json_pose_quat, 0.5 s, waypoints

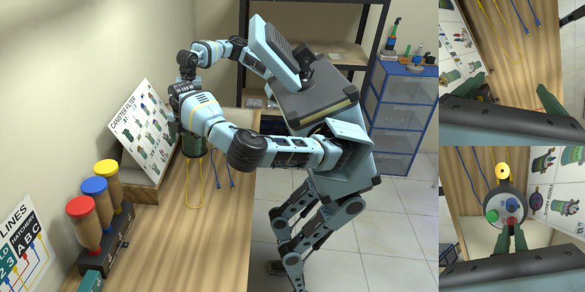R 520 -279 251, 0 0 -100, 100 2 0, 11. L 541 105 282, 0 0 -100, -73 69 0, 110. Base. Camera 510 1105 977, -7 -82 -57, -100 9 0
{"right": {"position": [0.520, -0.279, 0.251], "rotation": [0.001, 0.700, 0.715, 0.002], "gripper": 0.011}, "left": {"position": [0.541, 0.105, 0.282], "rotation": [0.001, 0.395, -0.919, 0.001], "gripper": 0.110}, "base": [0.000, 0.000, 0.000]}

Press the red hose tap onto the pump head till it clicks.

{"right": {"position": [0.520, -0.279, 0.233], "rotation": [0.000, 0.700, 0.715, 0.001], "gripper": 0.000}, "left": {"position": [0.542, 0.105, 0.282]}}
